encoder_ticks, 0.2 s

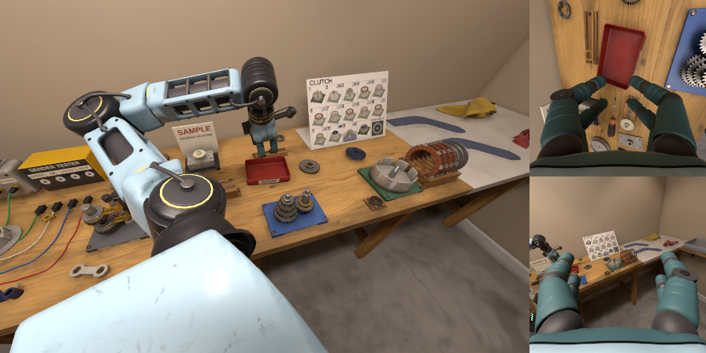R joints 17 58 58 120 -59 86 -91, 335 -339 1349, 67 74 -7, 73 -68 -9, 112, tips 19 -66 131, 19 66 131, -19 66 131, -19 -66 131. L joints 76 113 -56 138 -94 96 -76, 319 451 1073, 22 32 -92, -15 -92 -35, 30, tips 18 23 131, 19 -23 131, -19 -23 131, -19 23 131. Torso joints 693. Base. Head 59 46. Camera 96 68 1395, 36 60 -72, 86 -51 0
2245,2706,2709,3409,1378,3028,1008,112,19,-66,131,19,66,131,-19,66,131,-19,-66,131,2909,3336,1407,3615,984,3140,1182,30,18,23,131,19,-23,131,-19,-23,131,-19,23,131,693,0,0,2048,2720,2569

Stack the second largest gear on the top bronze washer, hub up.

2245,2707,2709,3409,1378,3028,1008,112,19,-66,131,19,66,131,-19,66,131,-19,-66,131,2909,3337,1407,3615,984,3139,1181,30,18,23,131,19,-23,131,-19,-23,131,-19,23,131,693,-43,18,2049,2719,2569
